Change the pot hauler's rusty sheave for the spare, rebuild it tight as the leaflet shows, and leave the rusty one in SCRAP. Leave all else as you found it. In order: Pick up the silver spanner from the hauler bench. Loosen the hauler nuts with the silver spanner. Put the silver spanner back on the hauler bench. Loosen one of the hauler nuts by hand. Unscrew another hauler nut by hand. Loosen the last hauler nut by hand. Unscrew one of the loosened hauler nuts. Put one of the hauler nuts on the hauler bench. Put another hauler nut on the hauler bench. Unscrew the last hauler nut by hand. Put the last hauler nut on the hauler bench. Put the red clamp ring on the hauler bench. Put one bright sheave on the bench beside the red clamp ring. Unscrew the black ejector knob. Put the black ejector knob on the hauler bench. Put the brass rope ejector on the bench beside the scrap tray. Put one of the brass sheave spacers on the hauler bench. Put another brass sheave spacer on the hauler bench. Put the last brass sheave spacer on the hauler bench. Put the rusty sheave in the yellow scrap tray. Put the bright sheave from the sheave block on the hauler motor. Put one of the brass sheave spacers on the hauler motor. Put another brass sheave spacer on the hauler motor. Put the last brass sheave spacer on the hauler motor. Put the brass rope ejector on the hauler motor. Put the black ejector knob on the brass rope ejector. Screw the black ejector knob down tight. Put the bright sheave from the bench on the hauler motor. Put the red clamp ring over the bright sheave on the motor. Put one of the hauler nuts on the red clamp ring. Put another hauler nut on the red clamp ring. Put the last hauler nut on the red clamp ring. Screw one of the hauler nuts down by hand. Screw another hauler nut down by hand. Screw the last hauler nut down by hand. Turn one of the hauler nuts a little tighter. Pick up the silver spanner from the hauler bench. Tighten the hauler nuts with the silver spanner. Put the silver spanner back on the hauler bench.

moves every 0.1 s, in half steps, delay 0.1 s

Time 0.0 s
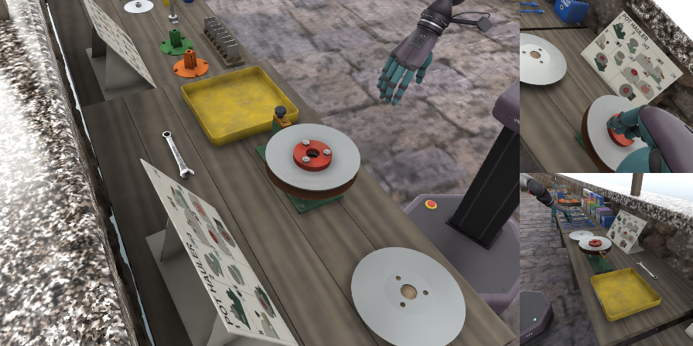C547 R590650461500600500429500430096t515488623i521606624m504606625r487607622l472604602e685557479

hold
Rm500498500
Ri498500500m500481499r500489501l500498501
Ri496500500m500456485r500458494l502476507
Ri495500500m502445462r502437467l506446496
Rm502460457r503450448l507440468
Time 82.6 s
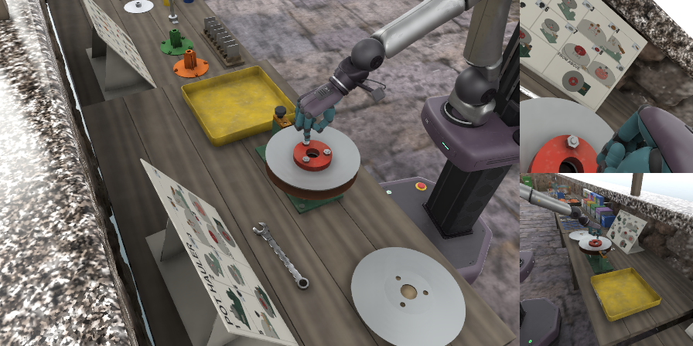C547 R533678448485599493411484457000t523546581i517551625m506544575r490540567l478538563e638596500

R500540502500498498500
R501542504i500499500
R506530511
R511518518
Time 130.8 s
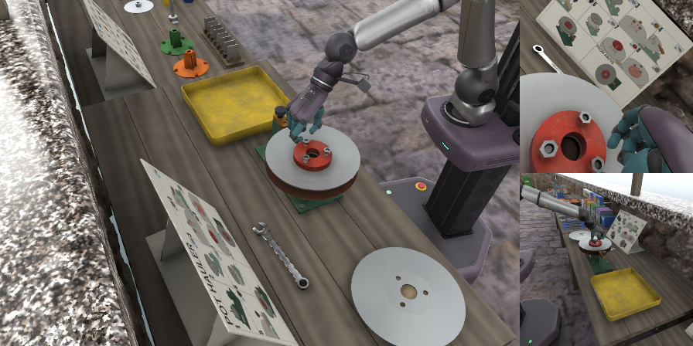C547 R532684453500600500426500432017t517525606i517569608m506544574r490540566l479539560e627600502

R502528500
R502520500
hold
R502504502
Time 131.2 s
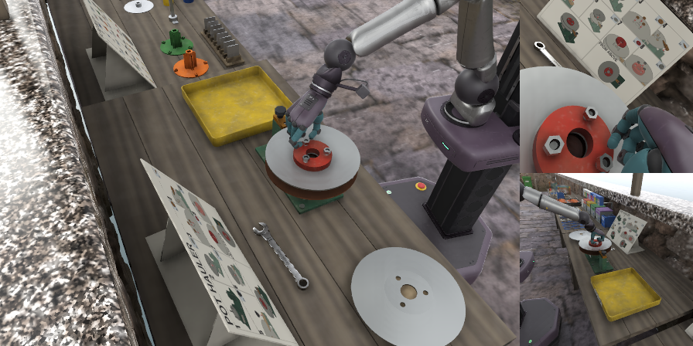C547 R532688453500600500426500432017t517524606i517569608m506544574r490540566l478539560e626600502

hold
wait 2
Rt500505500i500495500
hold
Ri500495500
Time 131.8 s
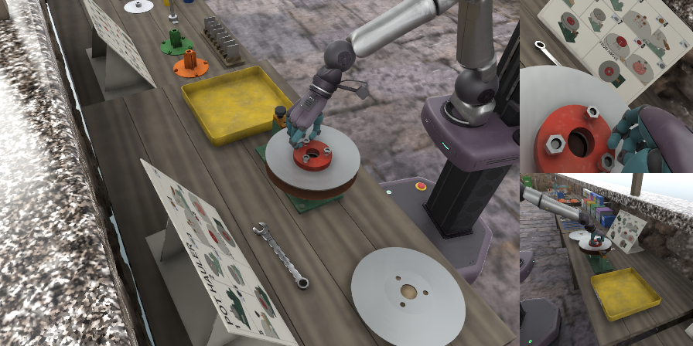C547 R532689453500600500426500432015t517525606i517568608m506544574r490540566l478539560e626600502

Ri501495500
Rt501502500i501495500
Ri501494500
Rt500499500i500494500
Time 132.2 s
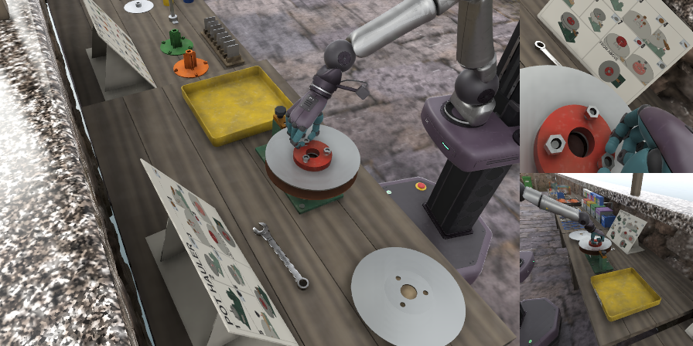C547 R532689453500600500426500432008t517530606i518561608m506544574r490540566l478539560e626600502

Rt500500499i500499499
Rt500504498i500497497m500500498r500500498l501500499
Rt500507497i501495496m500500497r500500497l501500497
Rt500507498m500500497r500500497
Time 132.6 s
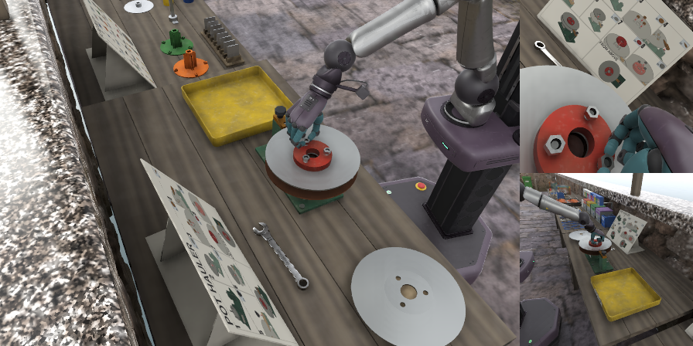C547 R532689453500600500426500432006t518530606i518559608m506544574r490540566l479539559e626600502

Rt500505498i501493497m500500497r500500497l501500497
Ri501493496m500500497r500500497
Rm500500497r500500497l500500498
Rm500500497r500500497l500500498
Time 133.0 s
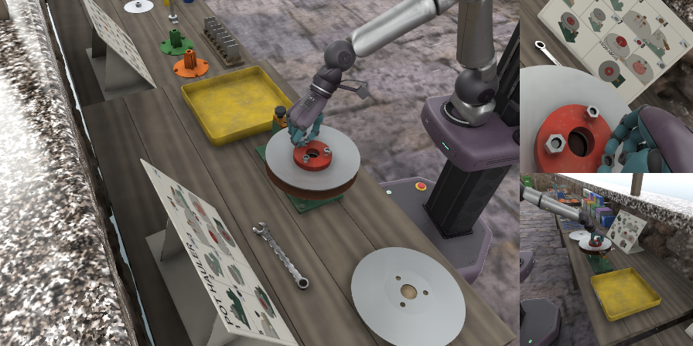C547 R532689453500600500426500432005t518532606i518560608m506544569r490540561l479539555e626600502

hold
Rm500500497r500501497l500501498
hold
Rm500500497l500501498
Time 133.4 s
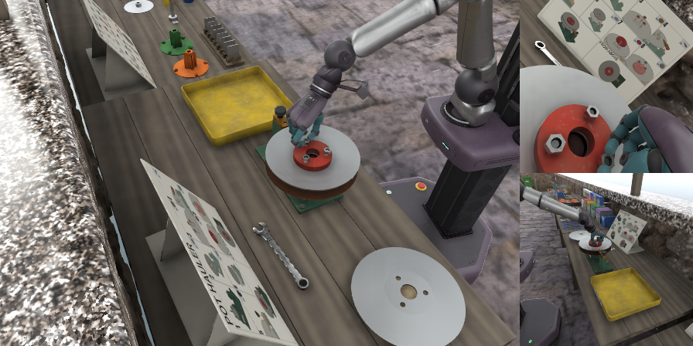C547 R532689453500600500426500432005t518532607i518560608m506544566r491540558l479540553e626600502

hold
Rm500501498r499501499l500501499
R500498502
R500494500
R500492500r500502499
R500488500500500502500
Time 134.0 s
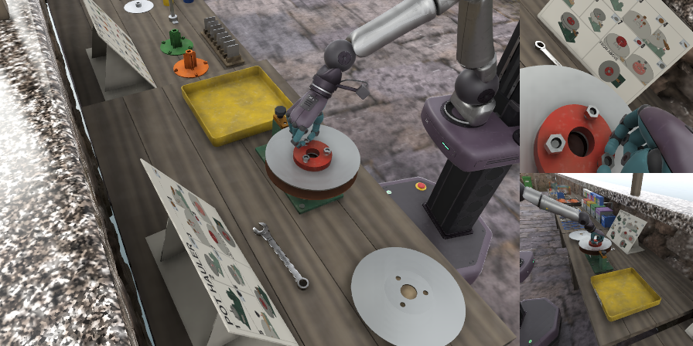C547 R532688453500600500426500432005t518532607i518560608m506545563r490542556l478541551e626600502

hold
hold
hold
R502496502
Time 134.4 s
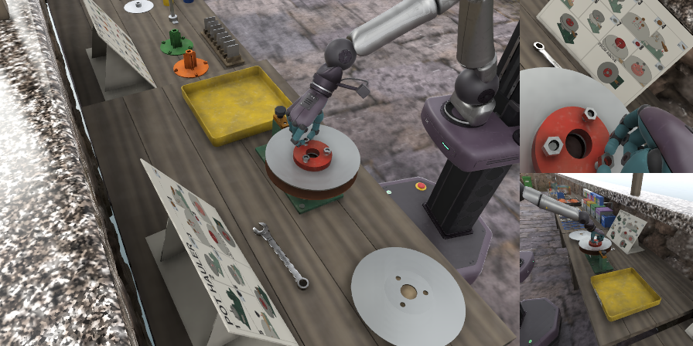C547 R532687453499600500426499432005t518532607i518560608m506545563r490543556l478541551e626600502

hold
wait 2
R502478500
R503460491500502500500
R507452460
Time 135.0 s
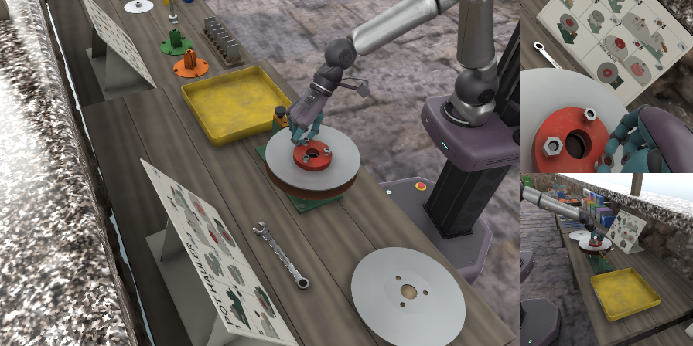C547 R532687453499600500426499432005t518532607i518560608m506545563r490543556l478541551e626600502

R511460425500504500500
R518476391
R519488373502504500500
R521494364500504500500
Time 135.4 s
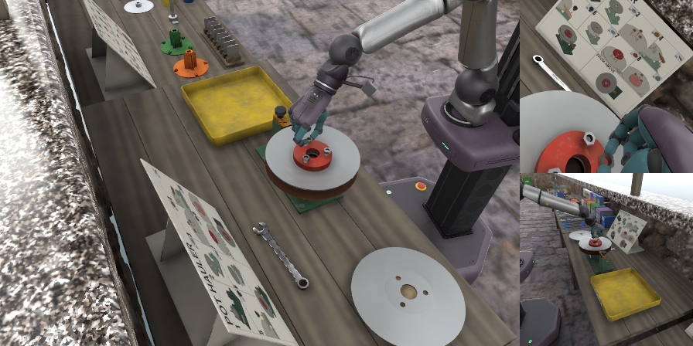C547 R533680444500600500425500433005t518532607i518560608m506545563r490543556l478541551e628600498

R521498362500506500500
R521498360
R521498360500504500500
R521498360500504500500
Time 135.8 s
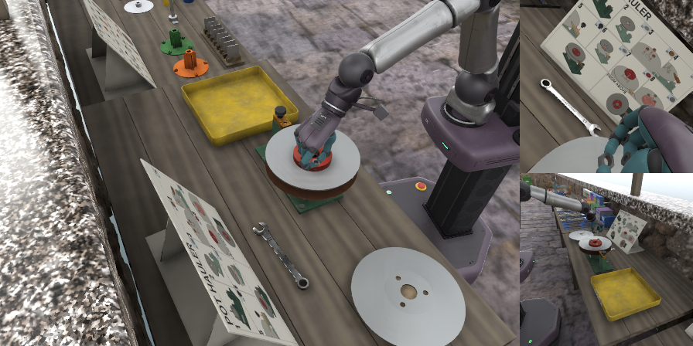C547 R536680419500600500424500435005t518532607i518560608m506545563r490543556l478541551e626604485

R523504362500504500500
R521524373500506502500
R519550387498506500500
R514584418498506500500
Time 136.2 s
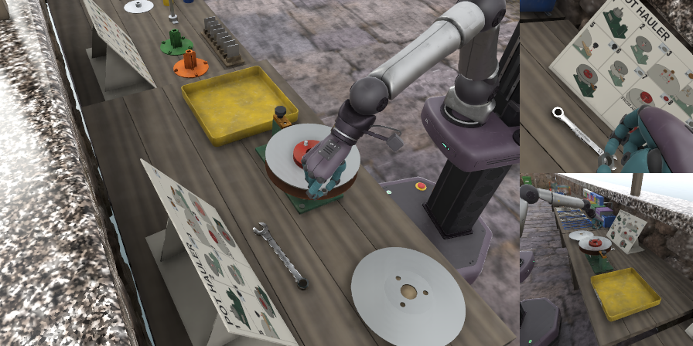C547 R538681400501600501422501437005t518532607i518560608m506545563r490543556l478541551e624608475

R508612450
R504630477500504500500
R503636493500504500500
R502628500
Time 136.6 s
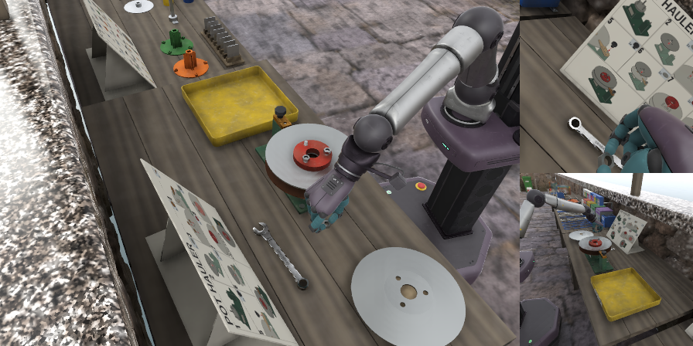C547 R539696390501600500421501439005t518532607i518560608m506545563r490543556l478541551e621615466

R502616502498504502500
R501594504
R503574504
R503554504500502500500
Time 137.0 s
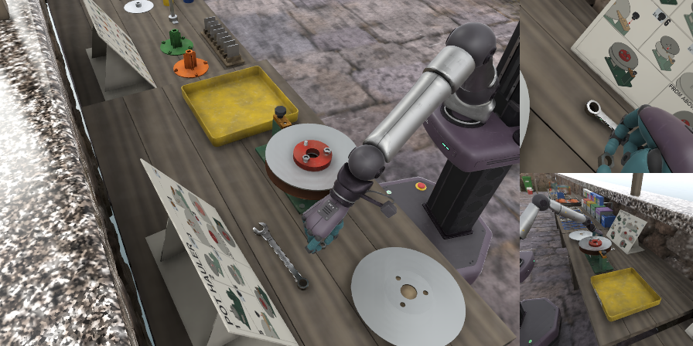C547 R539717389500600500419500441005t518532607i518560608m506545563r490543556l478541551e618622459

R502542502
R500528502
hold
hold
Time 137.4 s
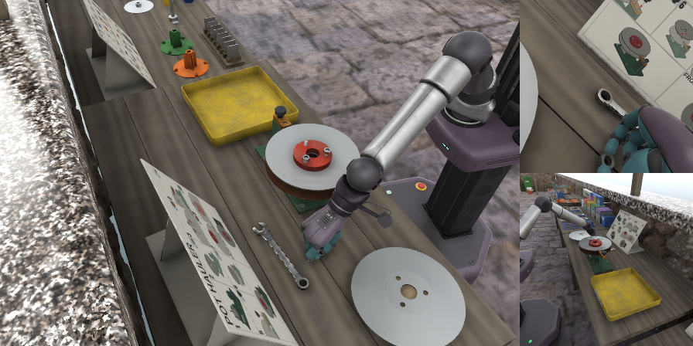C547 R540723389501600500419501441005t518532607i518560608m506545563r490543556l478541551e617624458

Rt499505496
hold
hold
R502498502t500502498i501496498
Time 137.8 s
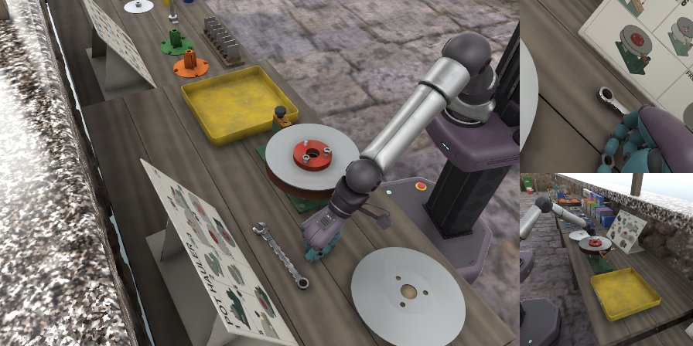C547 R539724389500600500419501441005t517532606i518560608m506545563r490543556l478541551e617625457

Rt501500500i500499500
Rt501497500i500502500
Rt500494502i500504500
Rt499491500i499509499m500499503r500499502l500499502
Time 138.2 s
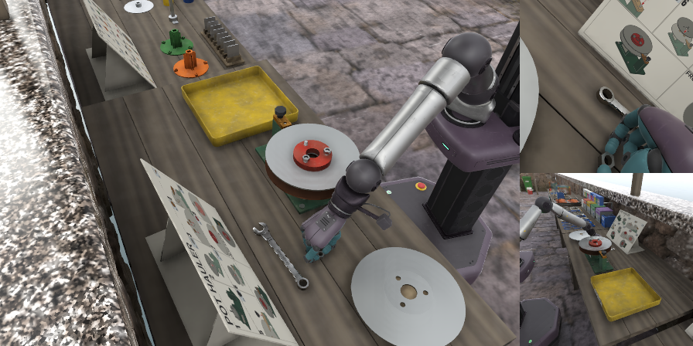C547 R539724389500600500419501441006t518531606i518561608m506545563r490543556l478541551e617625457

Rt499495500m500499506r500497503l500499504
Rm500500506r500499505l500499503
Ri500501500m500500506r500499503l501499505
Rm500500505r500501504l501499504
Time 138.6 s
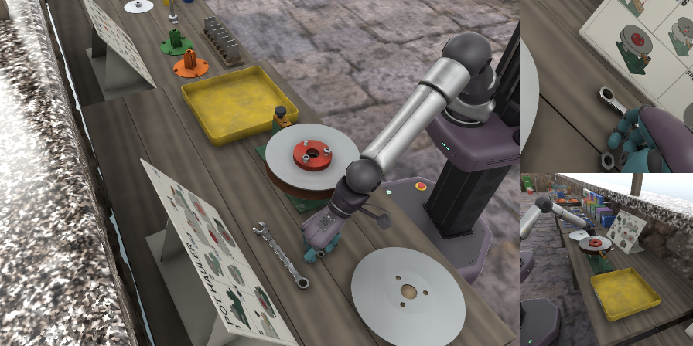C547 R540724389500600500419501441018t517524607i517569607m506544568r490541559l478540554e617625457

Rm500499504r500500504l501499504
R500484502l500500502
R500462502m500500501r500500502
R500428502500504500500r500500502
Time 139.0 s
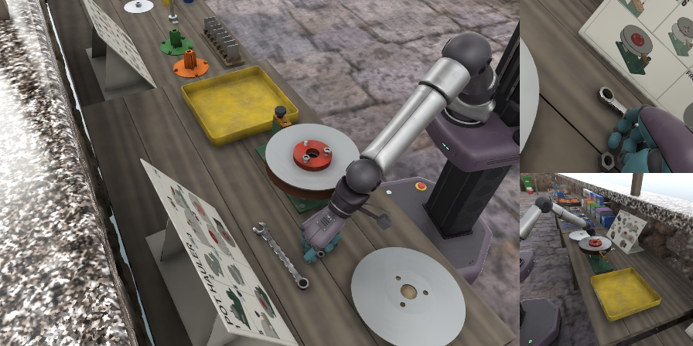C547 R540724389501600500419501441017t517524607i517569608m506543573r490541564l479539559e617625457

R502398502500508500500r500499501e536466510
R502374502500512500500r500499501
R502358502500514500500
R501350508500516500500
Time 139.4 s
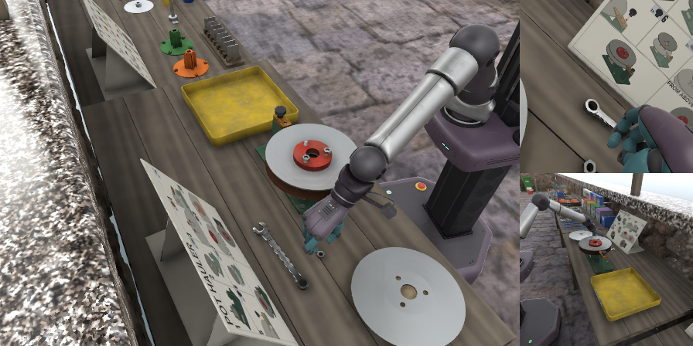C547 R539708389500600500417501445017t517524607i517569608m506543574r490540566l478539559e623618460

R499348518500516500500
R495366543500518500500
R487394579500518500500
R481430613500518500500
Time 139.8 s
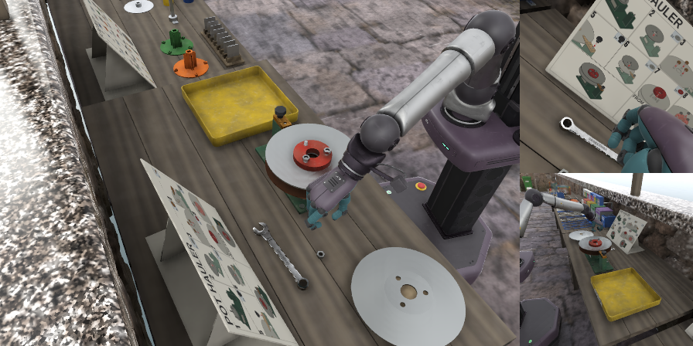C547 R539689391500600500413500451017t517524607i517569608m506543574r490540566l478539559e627613463

R475462636500516500500
R474484646500516500500
R473494649500516500500
R474498646500516500500
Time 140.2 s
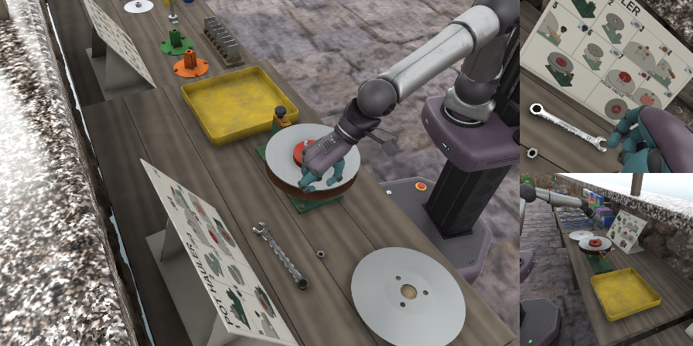C547 R536680409500600500409500459017t517524607i517569608m506543574r490540566l478539559e631606472

R475500640500514500500
R480506619500512500500
R486518586500510502500
R493522552
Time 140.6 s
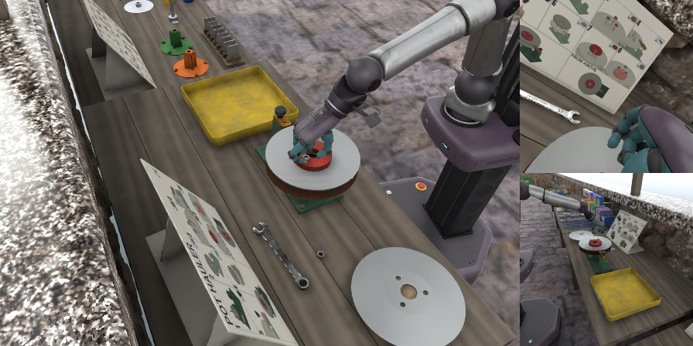C547 R532680433500600500405500468017t517524607i517569608m506543574r490540566l478539559e633601483

hold
R500508512500502500500
hold
hold
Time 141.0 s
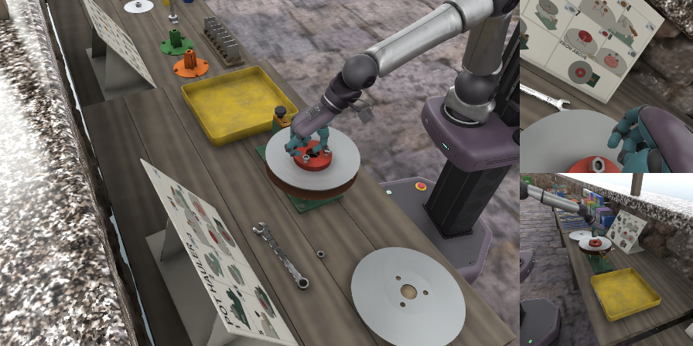C547 R531683437500600500405500469017t517524607i517569608m506543574r490540566l478539559e633601483

hold
R500512502
R498524500
R498532500
R500530502
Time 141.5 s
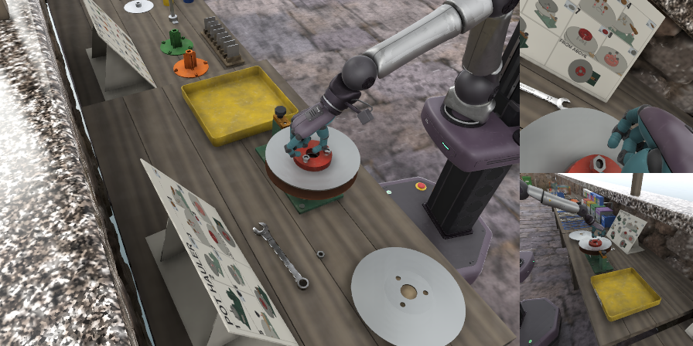C547 R531685437500600500405500470017t517524607i517569608m506543574r490540566l478539559e632602483

hold
R503510504
hold
hold
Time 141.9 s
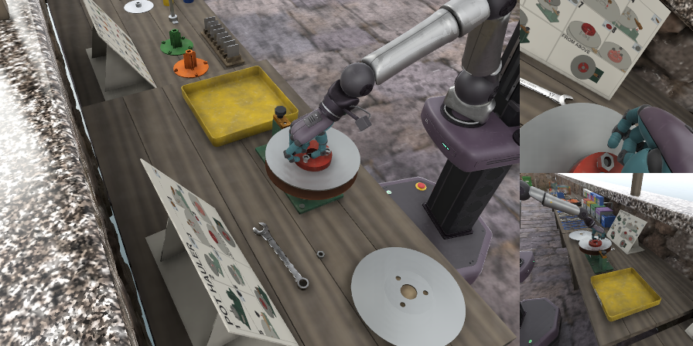C547 R531688437500600500405500470017t517524607i517569608m506543574r490540566l478539559e631602482

R500498502
hold
Rt500505500i500495500
hold
Ri500495500
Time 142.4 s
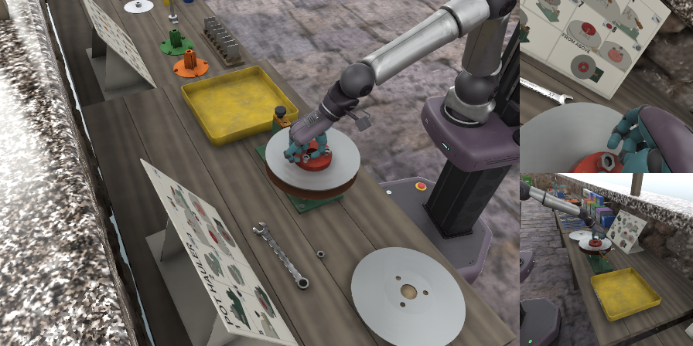C547 R531689437500600500405500470013t517527607i517567608m506543574r490540566l478539559e631602482

Rt500502500i500495500
Ri500495500
Rt500502500i500495500
Rt500498499i501495500
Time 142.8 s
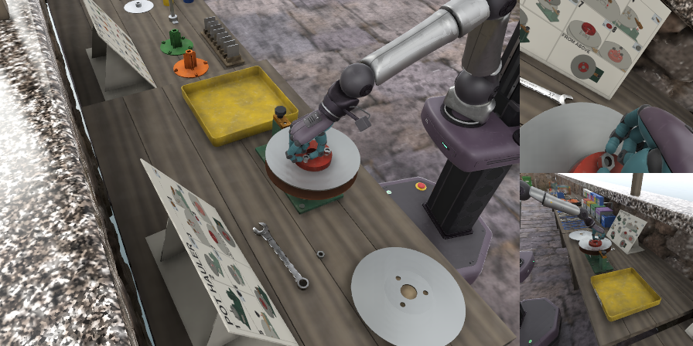C547 R531689437500600500405500470008t517529607i518561608m506543574r490540566l478539559e631602482

Ri501495500
Rt500502499i500499499
Rt501506498i501497497m500500498r500500498l501500498
Rt501508497i501495496m500500497r500500497
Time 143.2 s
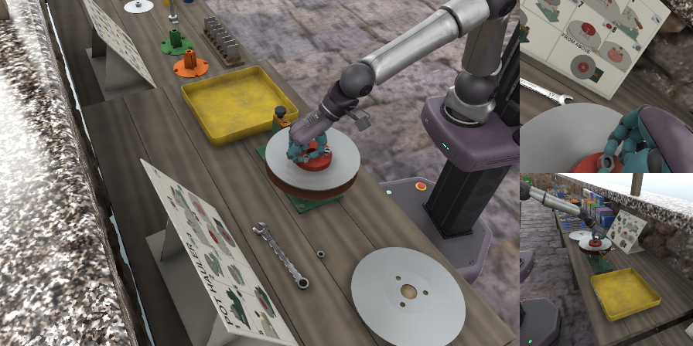C547 R531689437500600500405500470007t517529606i518558608m506543574r490540566l478539559e631602482

Rt501506498m500500497r500500497l501500497
Rt500505498i501493496m500500497r500500497
Rm500500497r500500497l501500498
Rm500500497r500500497l500500498
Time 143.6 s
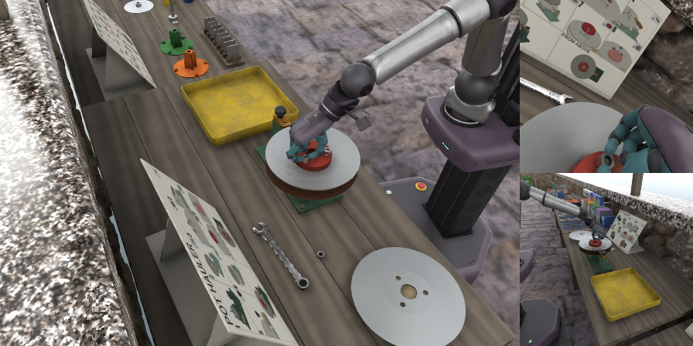C547 R531689437500600500405500470005t518532606i518559608m506544569r490540562l479539556e631602482

hold
Rm500500497r500500497l500500498
hold
Rm500500497r500501498l500501498
hold
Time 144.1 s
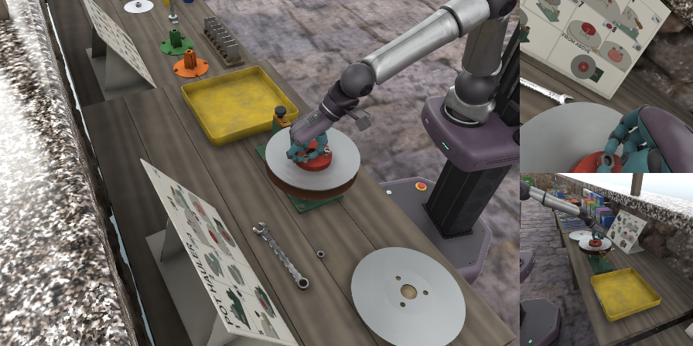C547 R531689437500600500405500470005t518532607i518559608m506544566r491540558l479539553e631602482

hold
R500498502m500501498r499501499l500501499
R500494502
R500492502
R500488502t499505497r500501499l500501499
R500488502500500500500
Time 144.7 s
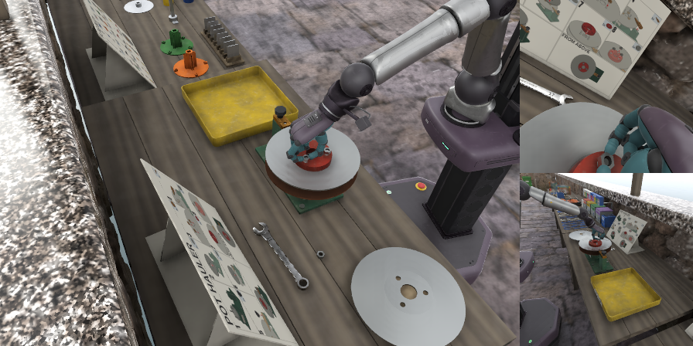C547 R531688437500600500405500470005t518532607i518559608m507545562r490541557l478541551e631602482

hold
Ri501493497r500501500
hold
hold
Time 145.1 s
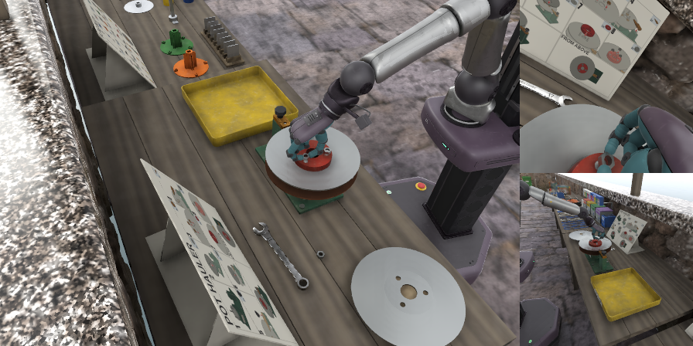C547 R531687437500600500405500470005t517532606i518560608m507545562r490543556l478542551e631602482

R504476499500498500500
R509456492500494500500
R528450463500490500500
R549460433500488500500
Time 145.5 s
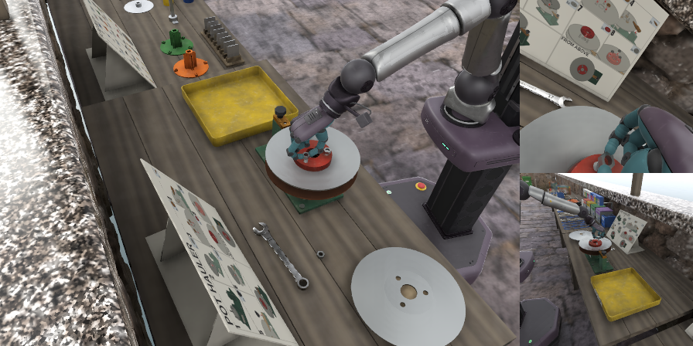C547 R531685437500600500405500469005t517532606i518560608m507545562r490543556l478542551e632602483

R570478403500486500500
R580488389500484500500
R587494381500484500500
R587498381500484500500
